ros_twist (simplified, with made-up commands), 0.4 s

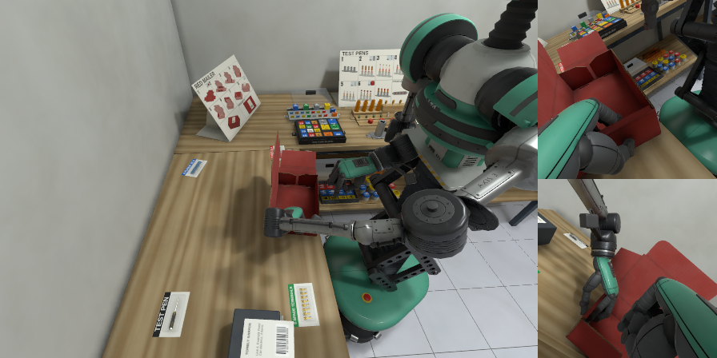R 341 79 156, 37 3 -93, 93 3 37, 0, tips 21 44 80, 17 47 124, 6 44 75, -10 40 66, -22 39 60. L 443 129 32, -30 5 -95, 23 97 -2, 4, tips 17 -52 119, 23 -72 129, 4 -71 125, -17 -68 124, -30 -92 108. Base. Camera 565 583 713, -3 -72 -69, -100 5 -1

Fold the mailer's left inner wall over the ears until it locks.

right_twist: {linear: {x: 0.046, y: 0.030, z: -0.036}, angular: {x: -0.01, y: 0.01, z: 0.02}}
right_gripper: {position: 0.000}
right_thumb: {thumb_x: 0.000, thumb_y: 0.000, thumb_z: 0.000}
right_index: {index_x: 0.000, index_y: 0.000, index_z: 0.000}
right_middle: {middle_x: 0.000, middle_y: 0.000, middle_z: 0.000}
right_ring: {ring_x: 0.000, ring_y: 0.000, ring_z: 0.000}
right_little: {little_x: 0.000, little_y: 0.000, little_z: 0.000}
left_twist: {linear: {x: 0.000, y: 0.000, z: 0.000}, angular: {x: 0.00, y: 0.00, z: 0.00}}
left_gripper: {position: 0.000}
left_thumb: {thumb_x: 0.000, thumb_y: 0.000, thumb_z: 0.000}
left_index: {index_x: 0.000, index_y: 0.000, index_z: 0.000}
left_middle: {middle_x: 0.000, middle_y: 0.000, middle_z: 0.000}
left_ring: {ring_x: 0.000, ring_y: 0.000, ring_z: 0.000}
left_little: {little_x: 0.000, little_y: 0.000, little_z: 0.000}
cmd_vel: {linear: {x: 0.000, y: 0.000}, angular: {z: 0.000}}
